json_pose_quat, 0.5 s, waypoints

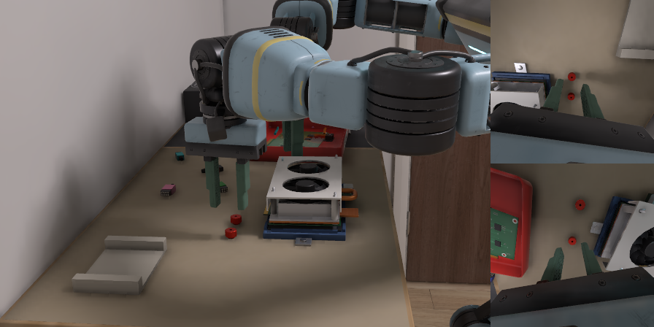R 493 -94 61, 0 -1 -100, -30 95 -1, 33. L 601 171 62, 0 0 -100, 96 -30 0, 33. Base. Camera 537 1070 409, 4 -95 -31, -100 -3 -4
{"right": {"position": [0.493, -0.094, 0.061], "rotation": [0.001, -0.154, 0.988, -0.003], "gripper": 0.033}, "left": {"position": [0.601, 0.171, 0.062], "rotation": [0.001, -0.805, -0.593, -0.001], "gripper": 0.033}, "base": [0.000, 0.000, 0.000]}

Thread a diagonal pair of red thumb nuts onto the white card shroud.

{"right": {"position": [0.493, -0.095, 0.015], "rotation": [0.000, -0.151, 0.988, -0.003]}, "left": {"position": [0.600, 0.172, 0.015], "rotation": [0.002, -0.804, -0.594, -0.001]}}
